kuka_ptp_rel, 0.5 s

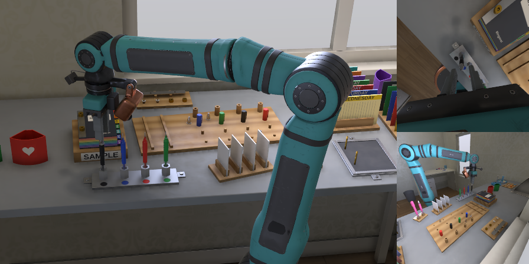R joints -73 -12 113 0 80 167, 199 443 152, 0 -1 -100, 100 -7 0, 28. Camera -1189 -23 1047, 84 13 -52, 17 -98 3

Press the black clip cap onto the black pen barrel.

PTP_REL {A1 13.67, A2 -3.22, A3 0.36, A4 0.20, A5 2.79, A6 -19.45}
